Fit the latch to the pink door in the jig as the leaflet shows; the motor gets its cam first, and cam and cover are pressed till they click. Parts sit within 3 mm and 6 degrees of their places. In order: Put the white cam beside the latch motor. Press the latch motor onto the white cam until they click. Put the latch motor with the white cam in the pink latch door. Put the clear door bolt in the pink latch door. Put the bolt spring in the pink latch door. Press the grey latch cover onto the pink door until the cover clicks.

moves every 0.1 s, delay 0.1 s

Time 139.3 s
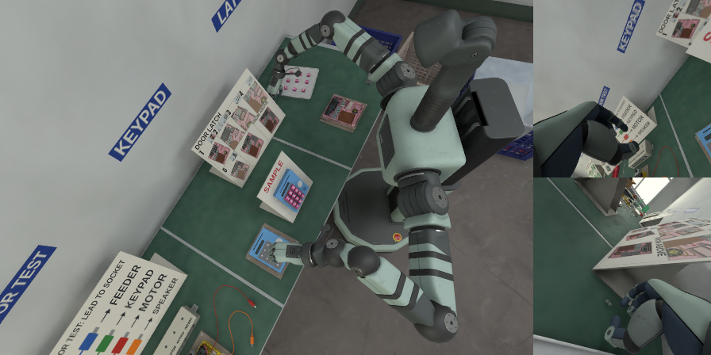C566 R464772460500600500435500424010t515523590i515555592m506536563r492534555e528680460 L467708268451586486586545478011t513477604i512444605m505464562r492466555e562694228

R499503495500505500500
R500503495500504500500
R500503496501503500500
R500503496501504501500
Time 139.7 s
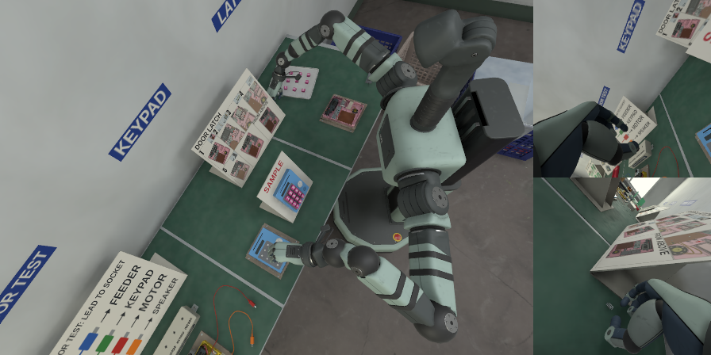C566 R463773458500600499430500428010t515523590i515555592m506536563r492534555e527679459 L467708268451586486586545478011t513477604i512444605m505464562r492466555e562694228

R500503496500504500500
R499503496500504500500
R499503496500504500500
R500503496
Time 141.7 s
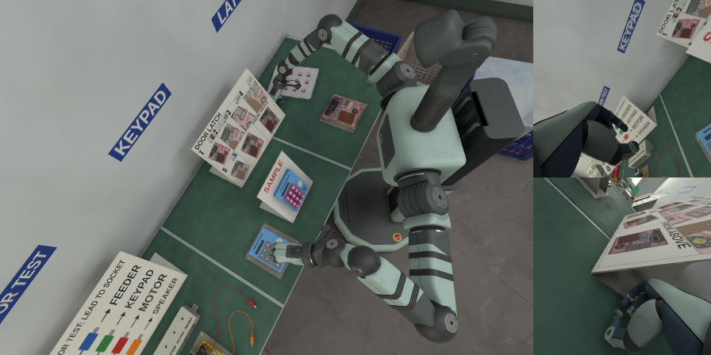C566 R462779454500600500424500435010t515523590i514556591m506536563r492534555e525681457 L467708268451586486586545478011t513477604i512444605m505464562r492466555e562694228

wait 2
Rt500501500i500499500
Rt500505500i501496500
Ri501495500
Ri500495500
Ri500495500
Ri500495500
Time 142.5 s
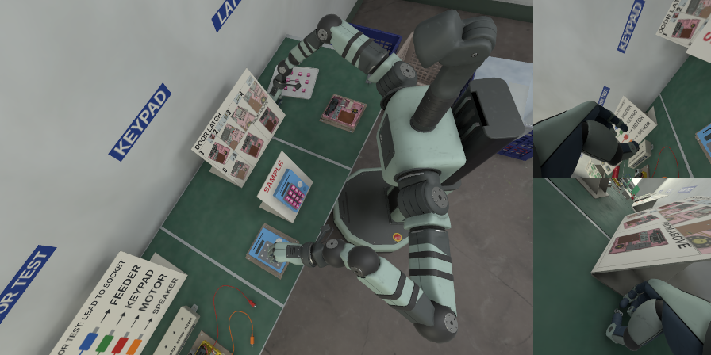C566 R462779454500600500424500435004t515528590i515551591m506536563r492534555e525681457 L467708268451586486586545478011t513477604i512444605m505464562r492466555e562694228

Rt500501500i501495500
Rt500502500i501495500
Rt500503500i501495500
R501500500t500500499i500499499
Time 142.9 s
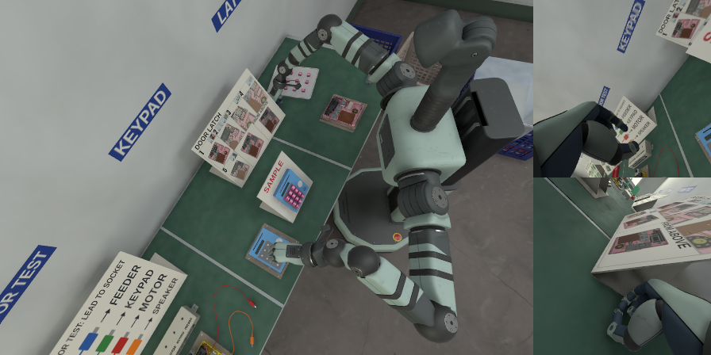C566 R462779454500600500424500435000t515529590i516546592m506536563r492534555e525681457 L467708268451586486586545478011t513477604i512444605m505464562r492466555e562694228

Rt500503498i500498498m500500498r500500499
R501501500m500500497r500500497
Rt500504499i500497499
R501501500m500500497
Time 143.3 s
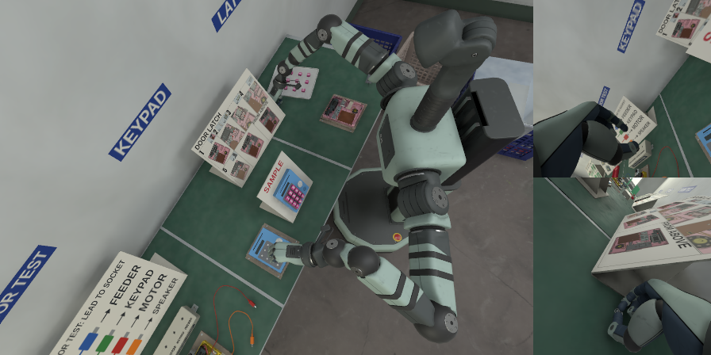C566 R462780454500600500424500435000t514529590i516545591m506536561r492534554e525681457 L467708268451586486586545478011t513477604i512444605m505464562r492466555e562694228

Rt501503499m500500497r500500498
Rr500500498
hold
Rm500501498r500501498
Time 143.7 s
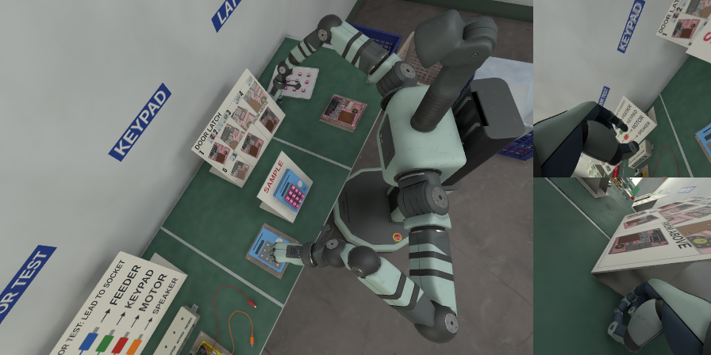C566 R462780454500600500424500435000t515529590i516545591m506536557r492534551e525681457 L467708268451586486586545478011t513477604i512444605m505464562r492466555e562694228

hold
hold
R501497501
R502494501
R503491503
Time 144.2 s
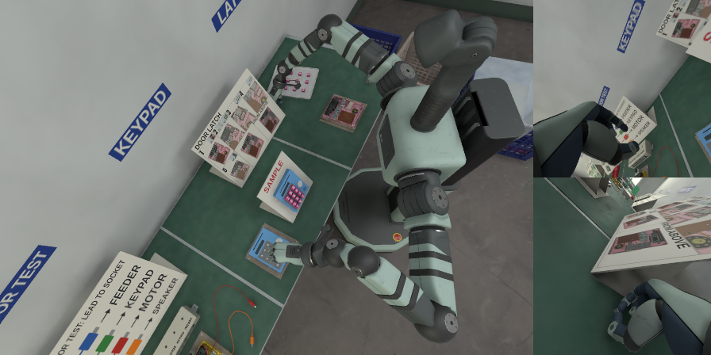C566 R462779455500600500424500435000t515529590i516545592m506537556r492535549e525681457 L467708268451586486586545478011t513477604i512444605m505464562r492466555e562694228

R505490506
R508489510
R509488513
R508490512
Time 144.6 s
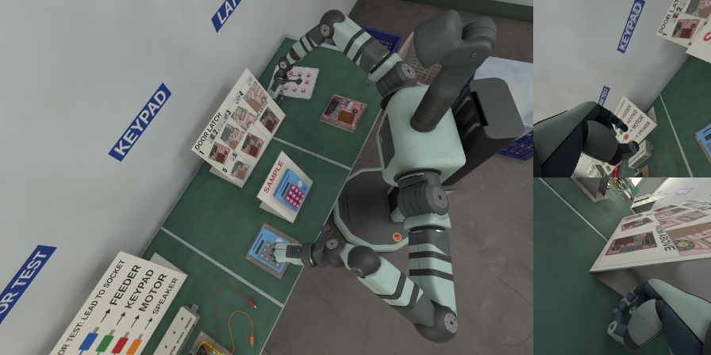C566 R464775458500600500424500435000t515529590i516545592m506537556r492535549e527678458 L467708268451586486586545478011t513477604i512444605m505464562r492466555e562694228

R507494510
R504496505
hold
hold
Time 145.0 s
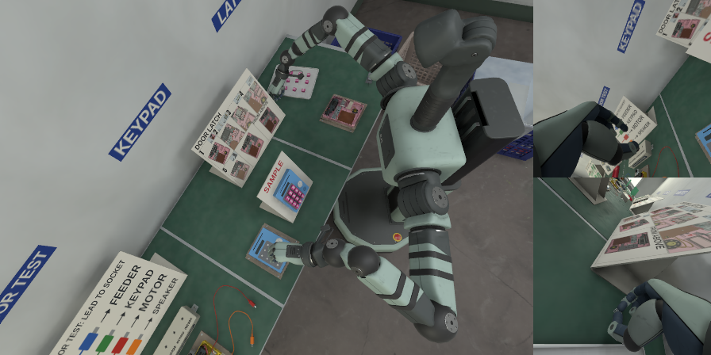C566 R466772461500600500424500435000t515529590i516545592m506537556r492535549e530676460 L467708268451586486586545478011t513477604i512444605m505464562r492466555e562694228

R501500500
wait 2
R504486498500501502500
R510473493501501503500
R524471482502502507500
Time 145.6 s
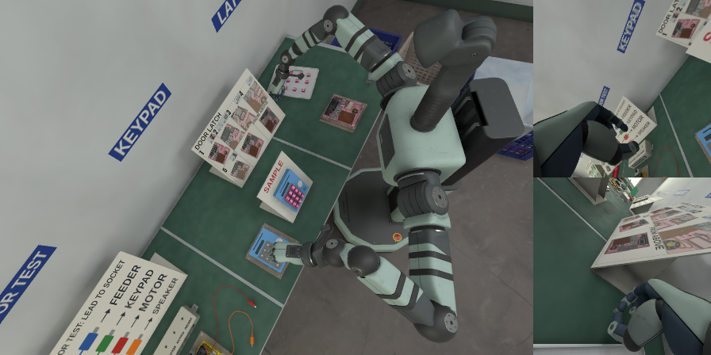C566 R467771461499600500423500436000t515529590i516545592m506537556r492535549e531674460 L467708268451586486586545478011t513477604i512444605m505464562r492466555e562694228

R538475473503504511500
R544478467503505513500
R540479466503506513500
R513475473500508512500
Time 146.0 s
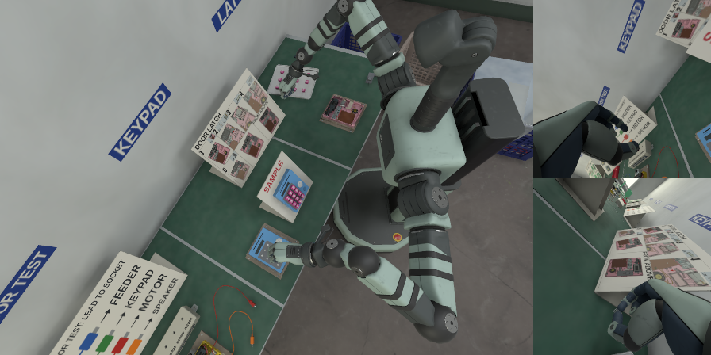C566 R480759451484599505421490440000t515529590i516545592m506537556r492535549e543657457 L467708268451586486586546478011t513477604i512444605m505464562r492466555e562694228

R481470482497510511500
R464470481494510508500
R461471474493509505500
R464471466493508503500
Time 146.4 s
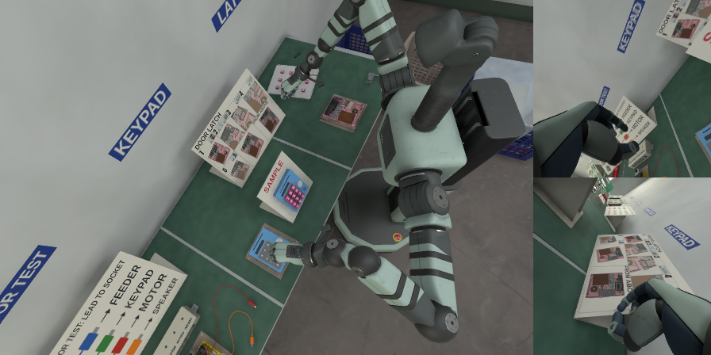C566 R476747441469595505416476452000t515529590i516545592m506537556r492535549e548650454 L467708268451586486586545478011t513477604i512444605m505464562r492466555e562694228

R469472461493508502500
R473473457493507502500
R477474454494506502500
R482475451494506502500
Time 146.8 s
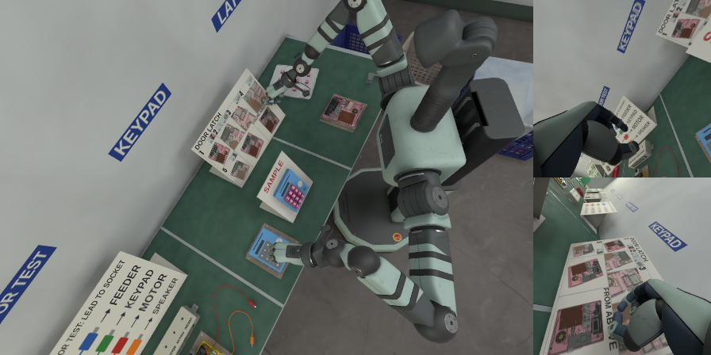C566 R461735424467594499412468465000t515529590i516545592m506537556r492535549e543644442 L467708268451586486586545478011t513477604i512444605m505464562r492466555e562694228

R487476449494506502500
R492477448494506502500
R496477447494506502500e502488460
R501476447494506501500e507488459
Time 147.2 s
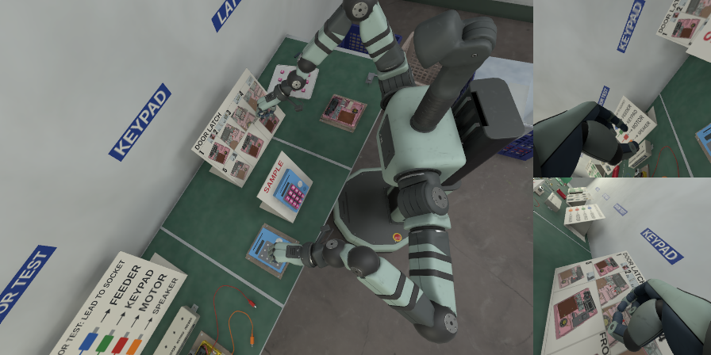C566 R455725402464593494410464476000t515529590i516545592m506537556r492535549e541637424 L467708268451586486586545478011t513477604i512444605m505464562r492466555e562694228

R505476448494506501500i501496498e511489456
R511476449493506502500e517490455
R516476452493507502500e522492458
R520473464492510502500e525492477
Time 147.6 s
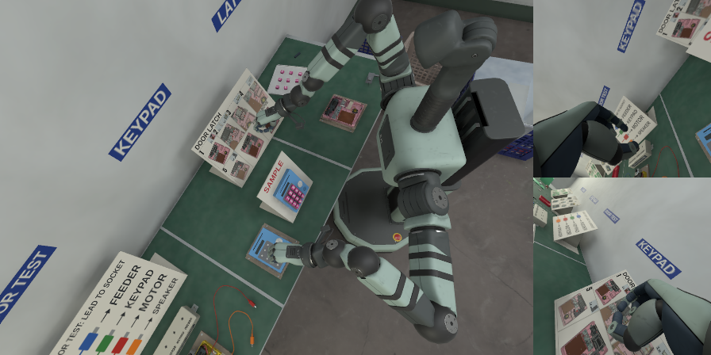C566 R457715378461592489409460487000t515529590i516544592m506537556r492535549e546632406 L467708268451586486586545478011t513477604i512444605m505464562r492466555e562694228

R522469478491512503500e523492498
R513473495493510504500e512495511
R501482507496507503500e500499515
R496492507498503501500
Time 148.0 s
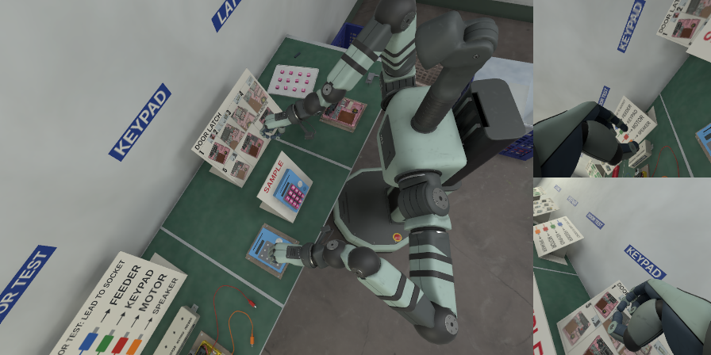C566 R464702367455588485411456506000t515529590i516544592m506537556r492535549e556629402 L467708268451586486586546478011t513477604i512444605m505464562r492466555e562694228

R498497503499501500500
hold
hold
hold
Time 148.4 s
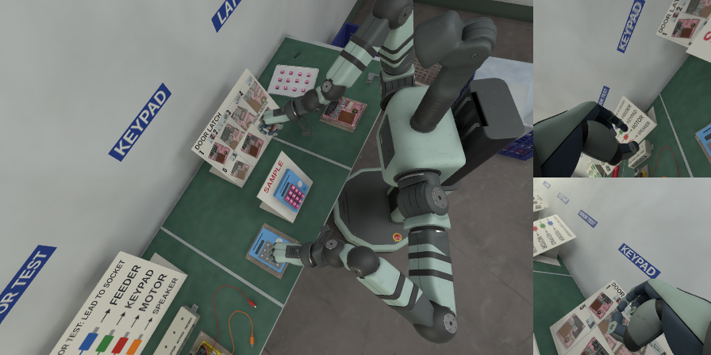C566 R462700369454588485411455509000t515529590i516544592m506537556r492535549e555629405 L467708268451586486586545478011t513477604i512444605m505464562r492466555e562694228

hold
R500500502
R500500503
hold
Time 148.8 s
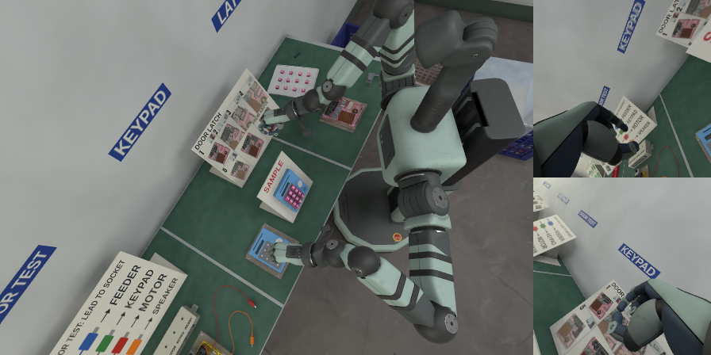C566 R463700369454588485411455509000t515529590i516544592m506537556r492535549e555629405 L467708268451586486586545478011t513477604i512444605m505464562r492466555e562694228

hold
hold
B498499497
B492497488
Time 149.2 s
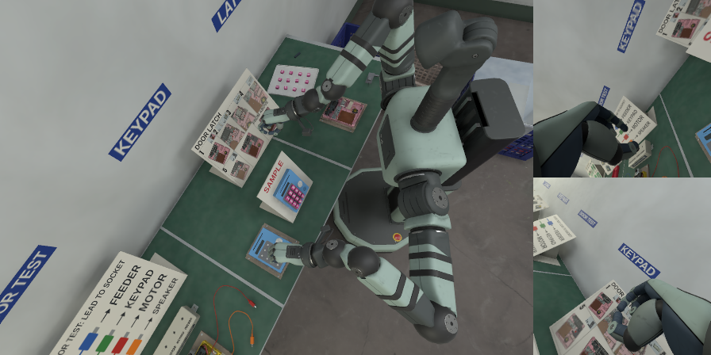C566 R463700369454588485411455509000t515529590i516544592m506537556r492535549e555629405 L467708268451586486586545478011t513477604i512444605m505464562r492466555e562694228

B484493473
B475490458
B467487447
B460485438
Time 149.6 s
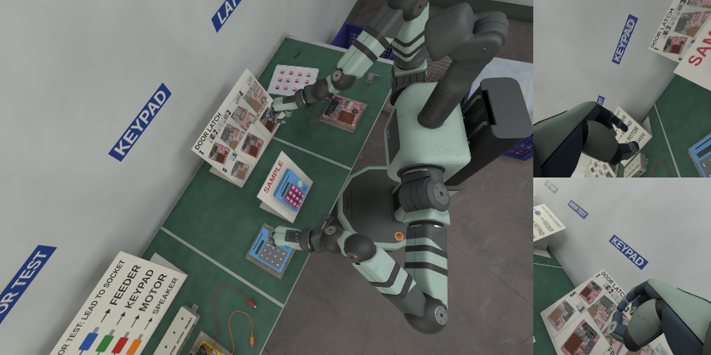C566 R473701385453588489412455518000t515529590i516544592m506537556r492535549e566629410 L467708283450586491584545469011t513477604i512444605m505464562r492466555e559694233

B457484431
B455483428
B456483429
B459485433
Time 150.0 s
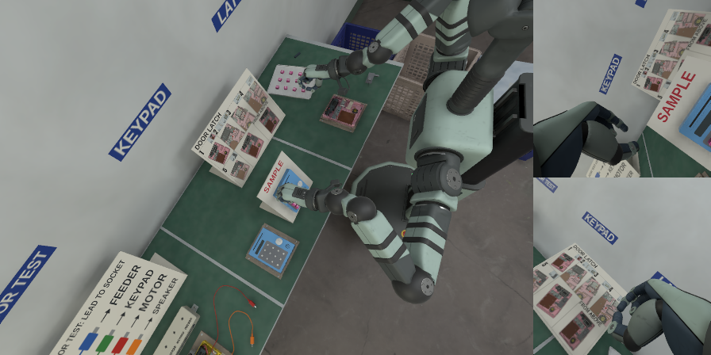C566 R502700415452588499418455536000t515529590i516544592m506537556r492535549e597629420 L476708317449586501575545453011t513477604i512444605m505464562r492466555e554694248

B464487441
B470488451
B477491464
B486495478
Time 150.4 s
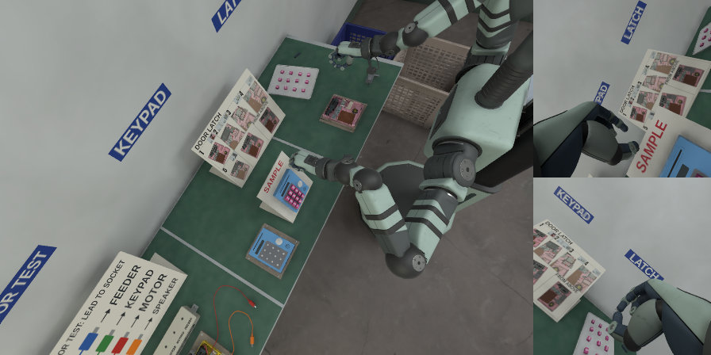C566 R529700434452588507425455549000t515529590i516544592m506537556r492535549e625629423 L486708342450586510566546441011t513477604i512444605m505464562r492466555e552694262

hold
hold
hold
hold
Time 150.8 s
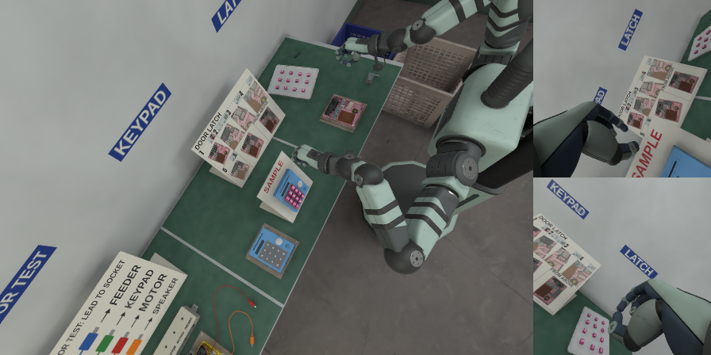C566 R532701436453588509426455551000t515529590i516544592m506537556r492535549e631629423 L488708345450586511565545439011t513477604i512444605m505464562r492466555e552694264

hold
hold
hold
hold
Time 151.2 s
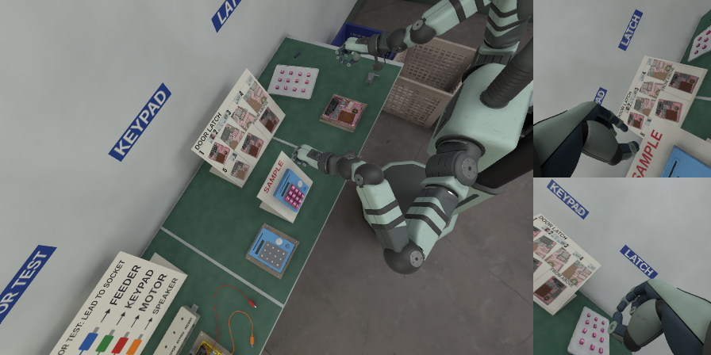C566 R533700436453588509427455551000t515529590i516544592m506537556r492535549e631629423 L488708345450586511565546439011t513477604i512444605m505464562r492466555e552694264

R503514500499500497500e492504512
R505528500498500495500e484509525
R505541501497500493500e475514526
R505550502496501491500e469515517
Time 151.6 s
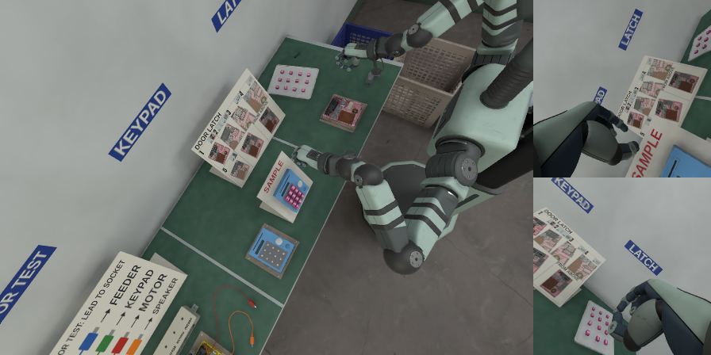C566 R534709436457590507424460552000t515529590i516544592m506537556r492535549e628631428 L488708345450586511565545439011t513477604i512444605m505464562r492466555e552694264

R505553501496501490500
R507553499496500490500
R510553499496500490500
R513552500496501490500
